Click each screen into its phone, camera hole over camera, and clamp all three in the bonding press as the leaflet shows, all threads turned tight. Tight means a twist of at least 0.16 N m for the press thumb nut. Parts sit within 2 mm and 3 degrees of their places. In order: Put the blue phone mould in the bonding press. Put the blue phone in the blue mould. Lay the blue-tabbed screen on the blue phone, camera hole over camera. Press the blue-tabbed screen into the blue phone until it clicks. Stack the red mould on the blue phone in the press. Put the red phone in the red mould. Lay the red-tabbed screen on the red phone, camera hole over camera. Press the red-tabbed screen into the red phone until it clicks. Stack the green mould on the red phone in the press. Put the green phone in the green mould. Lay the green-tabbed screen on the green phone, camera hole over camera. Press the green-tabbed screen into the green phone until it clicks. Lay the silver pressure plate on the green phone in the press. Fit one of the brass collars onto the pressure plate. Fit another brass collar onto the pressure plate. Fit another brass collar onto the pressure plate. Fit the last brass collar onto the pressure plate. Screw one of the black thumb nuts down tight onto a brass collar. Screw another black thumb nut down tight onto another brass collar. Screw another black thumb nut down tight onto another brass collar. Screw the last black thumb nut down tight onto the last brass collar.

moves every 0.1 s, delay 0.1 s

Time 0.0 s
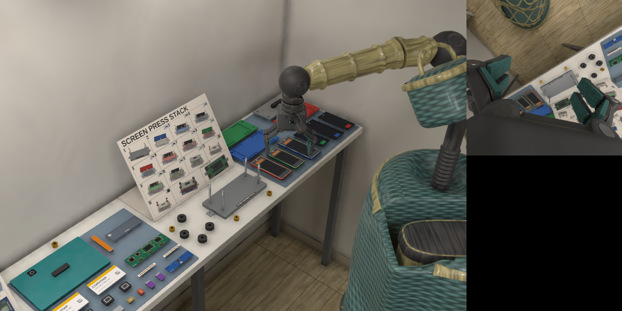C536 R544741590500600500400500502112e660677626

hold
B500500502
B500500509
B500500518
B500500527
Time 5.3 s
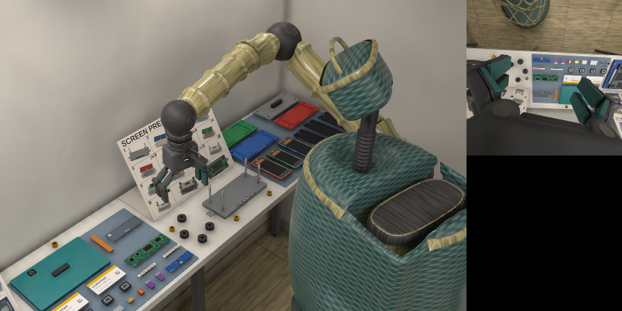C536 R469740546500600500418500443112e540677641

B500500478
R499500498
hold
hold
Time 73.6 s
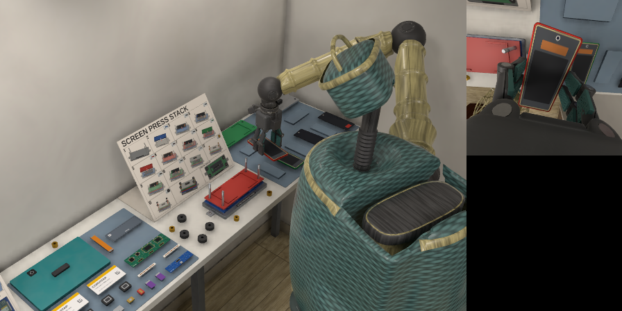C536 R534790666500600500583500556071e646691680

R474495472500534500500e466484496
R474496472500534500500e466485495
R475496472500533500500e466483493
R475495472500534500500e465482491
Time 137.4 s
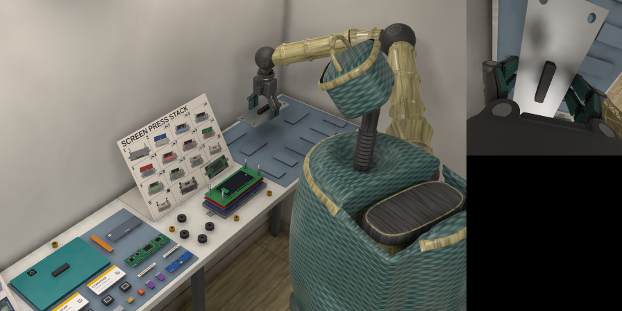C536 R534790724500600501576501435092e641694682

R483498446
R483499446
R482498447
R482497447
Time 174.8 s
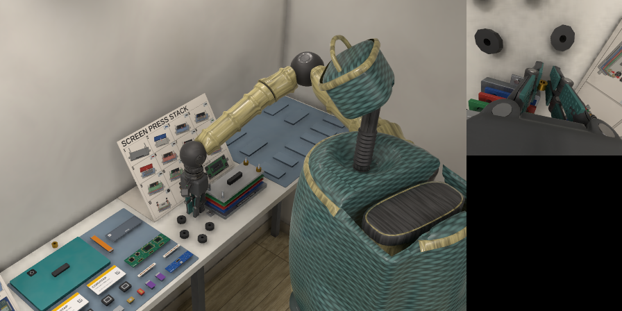C536 R472819614500600500421500561016e566717674

R498484499500504500500
R498483499500509500500
R497486499500516500500
R496491500500524500500
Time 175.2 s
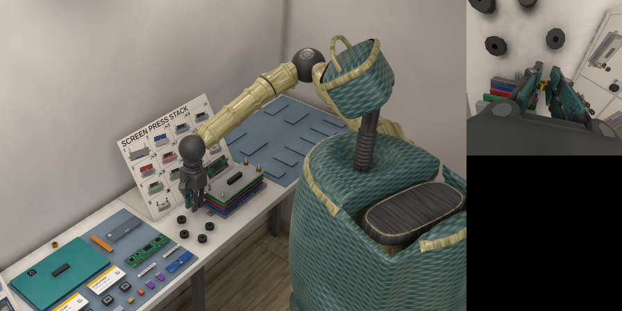C536 R471812613500600500427500569016e567713673

R495494502500530500500
R495496502500533500500
R496496502500534500500
R496496502500534500500
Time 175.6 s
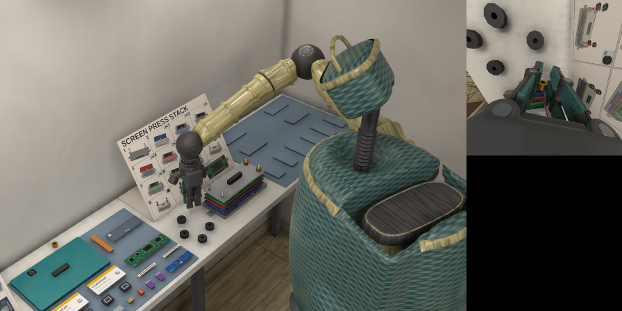C536 R469810614500600500465500594016e566709672

R495496502500534500500e497494497
R495496502500534500500e498493497
R495496502501535501500e497492496
R496497501501534502500e498489495
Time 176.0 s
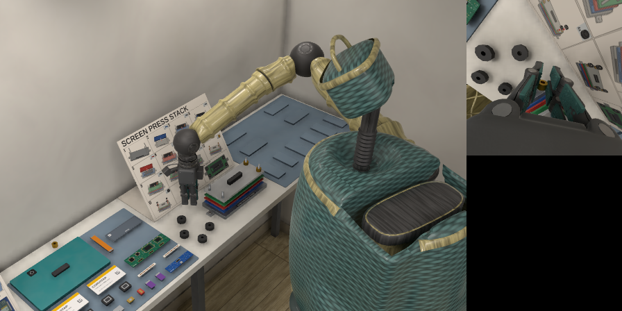C536 R467808615500600500523500597016e564705670

R497499501503531505500e499487495
R497500501505527509500
R498501500508520513500
R501503499510513515500
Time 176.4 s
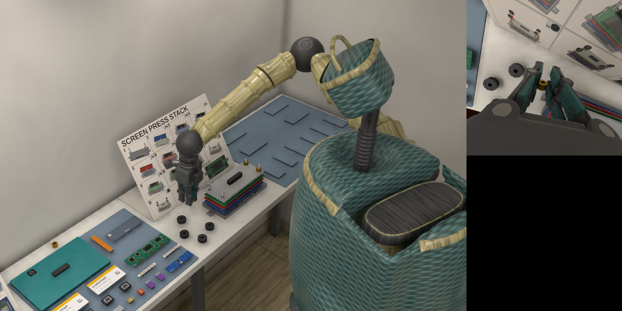C536 R466808616491599507557500582016e564700668

R502504498512507516500
R502506498514504516500
R502506498514502516500
R502506498514500517500
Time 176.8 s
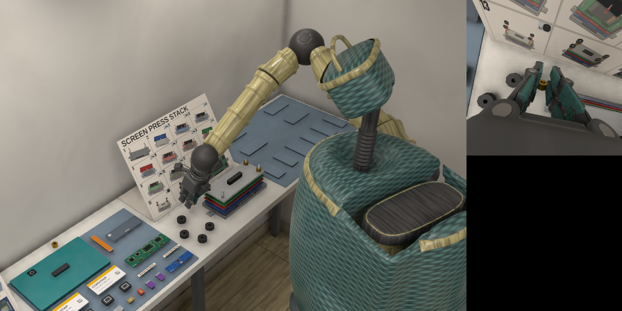C536 R466811615470592526565500576016e562692663

R502506497515499517500
R502507498514500516500
R501508498511500513500
R501509498508500509500
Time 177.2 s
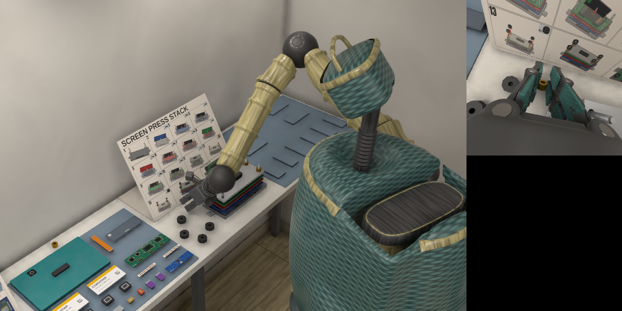C536 R467814614450575543565500576016e557693660

R501508499505500505500
R501506499
R500503499
R500501500500501499515
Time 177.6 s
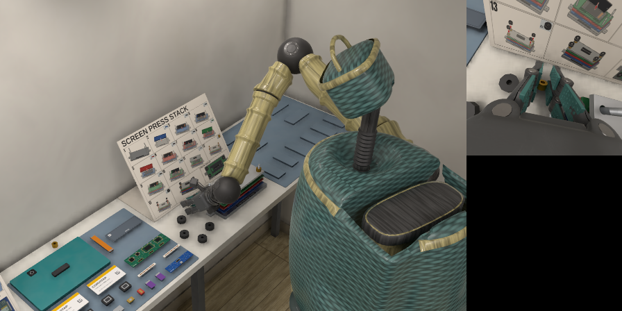C536 R467817614445569547565500576016e553698660

hold
R500500500500500500500
hold
hold
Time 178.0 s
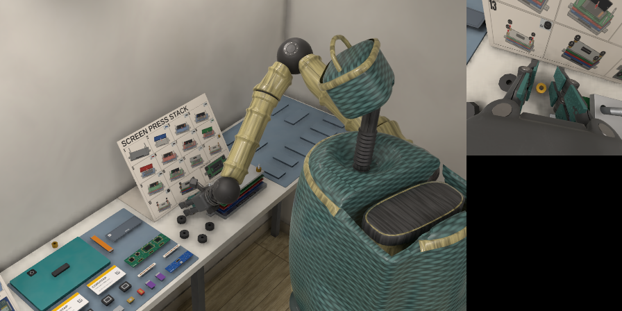C536 R467817614446569547566500576032e553698660

hold
R500499500
R500495500
R500490500499500499500
R500488499496500495500
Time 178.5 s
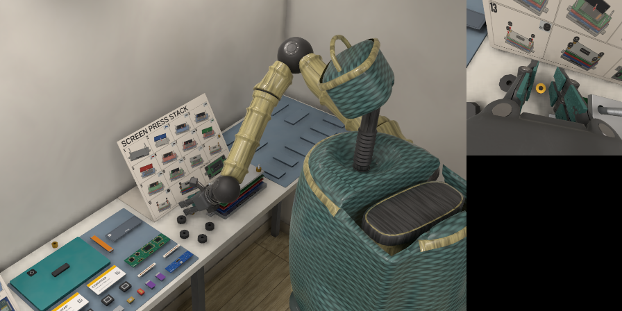C536 R467815614446570547565500576032e554697660

R501490499492500491500
R502494499488500487500
R502497499486500484500
R502499498485500482500
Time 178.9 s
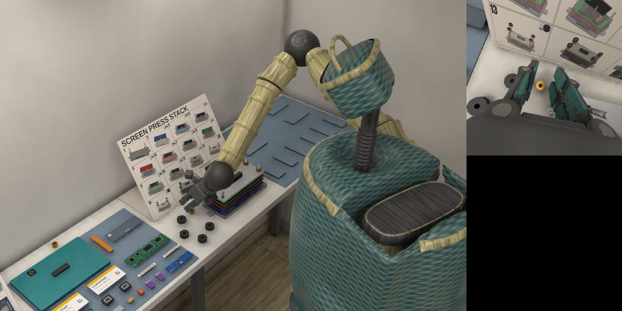C536 R468812613457582537566500576032e559691661

R502499498485500482500
R502500498485500483500
R502500498485500483500
R502500498485500484500
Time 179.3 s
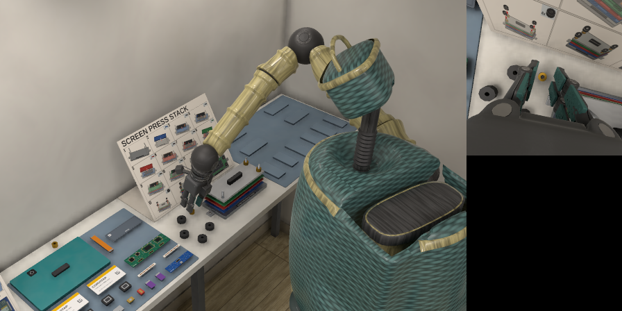C536 R469811612480596518565499576032e562690662

R502501498486500485500
R502500498491500489500
R501500499495500494500
hold
